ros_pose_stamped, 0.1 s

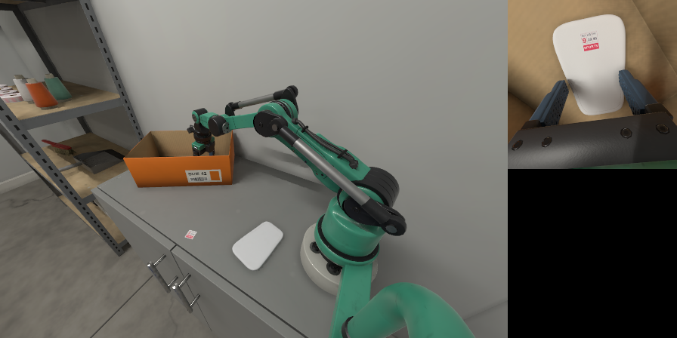R 485 -114 31, 13 -3 -99, 4 -100 4, 61. Camera 45 265 402, 42 -69 -59, -85 -52 0
pose: {position: {x: 0.4853, y: -0.1135, z: 0.0311}, orientation: {x: 0.997, y: 0.023, z: 0.066, w: 0.018}}
gripper: {position: 0.0614}

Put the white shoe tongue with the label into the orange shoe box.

pose: {position: {x: 0.4852, y: -0.1135, z: 0.0310}, orientation: {x: 0.997, y: 0.023, z: 0.065, w: 0.018}}
gripper: {position: 0.0760}
